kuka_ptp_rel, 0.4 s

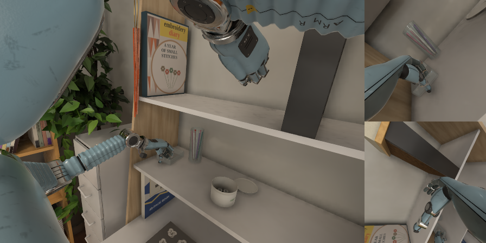R joints 116 64 -56 124 -114 85 7, 461 10 523, 51 86 6, 79 -45 -42, 108, tips 16 23 126, 25 155 127, 7 155 127, -11 156 122, -28 156 103. L joints 23 50 -3 87 48 -51 -4, 621 387 26, 15 9 -98, -98 15 -14, 27, tips 16 -66 127, 25 -110 127, 6 -110 127, -11 -111 123, -28 -114 106. Torso joints 587. Camera 68 -189 478, 73 62 -29, 66 -75 6

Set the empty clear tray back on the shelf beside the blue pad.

R: PTP_REL {A1 0.09, A2 0.02, A3 0.06, A4 0.00, A5 0.10, A6 0.06, A7 -0.01}
L: PTP_REL {A1 -0.56, A2 1.75, A3 2.98, A4 6.04, A5 -0.82, A6 -4.94, A7 2.99}
L: GRIP(26.0)
